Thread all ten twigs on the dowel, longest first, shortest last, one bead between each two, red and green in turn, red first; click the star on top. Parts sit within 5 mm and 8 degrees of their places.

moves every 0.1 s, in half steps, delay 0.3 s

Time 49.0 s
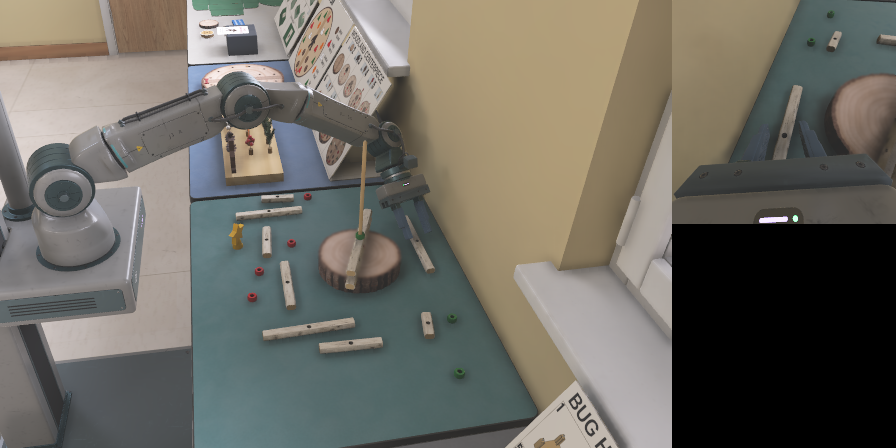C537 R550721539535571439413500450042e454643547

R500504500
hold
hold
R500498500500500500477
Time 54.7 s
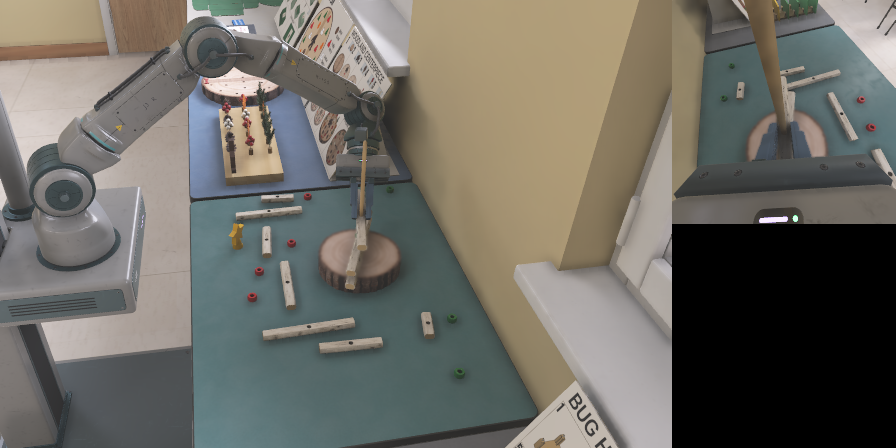C537 R515697519498570429400500503018e441612541

R500504500500500498500
hold
hold
hold
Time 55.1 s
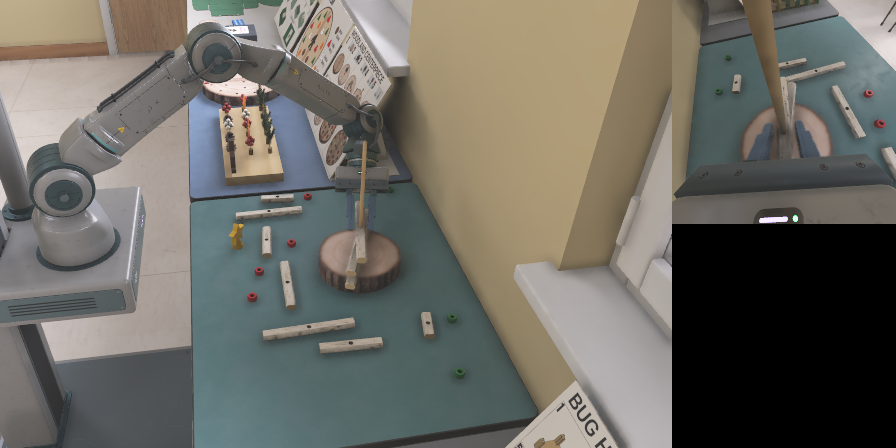C537 R515703519499571429400500502032e443615541

R499490514500502502510
R498482530500506500500
R497480538502514500500
R493482537502522500500
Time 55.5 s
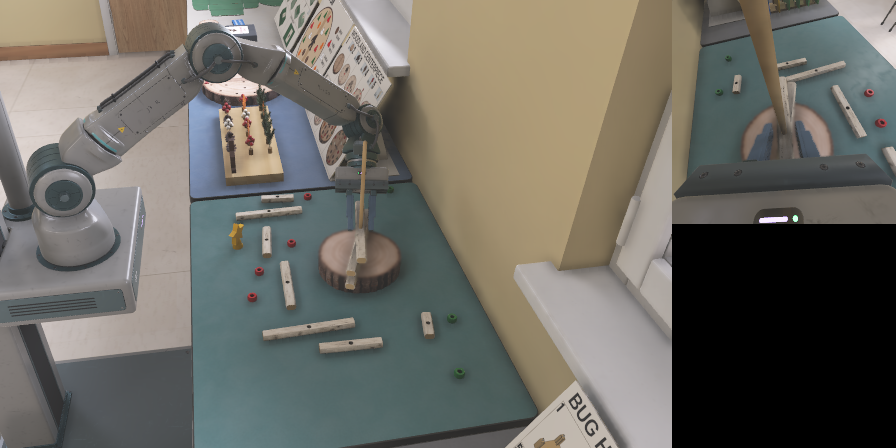C537 R515703519499571429400500502042e443616542

R489484539502530500500
R483484543504534500500
R481486544506536500500
R477490542506538498500
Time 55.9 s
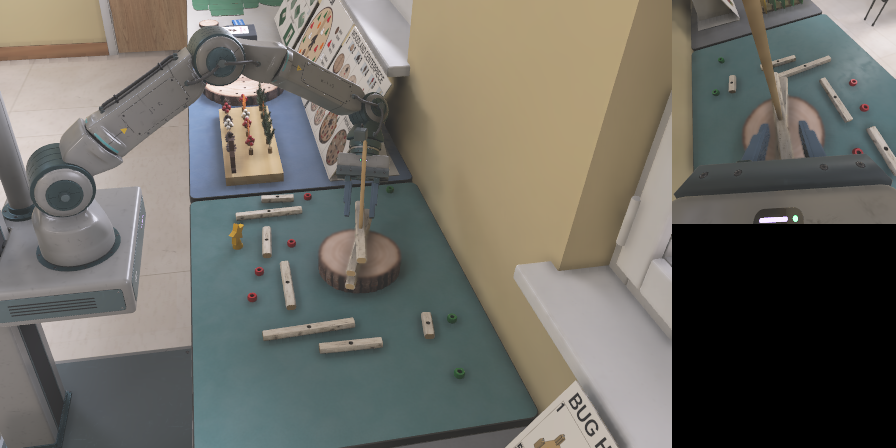C537 R514698527490571431401500514042e444618544

R475496542506538498500
R471498540506536498500
R469500538508536495500
R469502538508536495500
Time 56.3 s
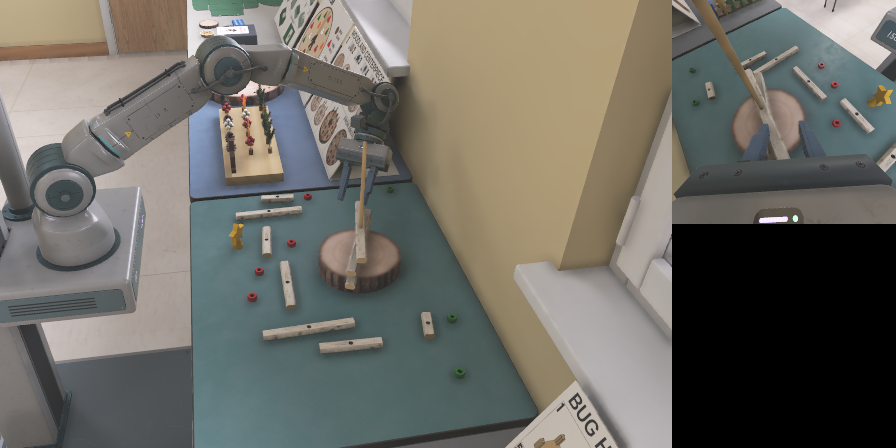C537 R510696536473574438408500540042e447623545

R467506539506538496500
R467510539504538498500
R467510539502536498500
R467512539502536498500
